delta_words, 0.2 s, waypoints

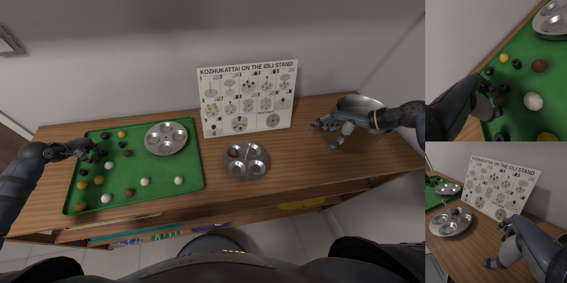R 393 490 365, -45 87 -22, -44 0 90, 52, tips 15 1 124, 15 92 125, 6 44 74, -10 40 66, -22 39 60. L -496 620 358, 0 100 0, 0 0 -100, 14, tips 15 -26 124, 15 -66 125, 6 -45 64, -10 -42 57, -22 -41 52. Base. Head -3 55. Camera 642, 0 82 57, 100 0 0

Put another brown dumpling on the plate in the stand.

R right 0 open 1t500500500i500500500m500500500r499500499l500500500 L right 6 up 21 near 6 close 14t500494499i501506499m500500500r500501501l501501500 B500500500
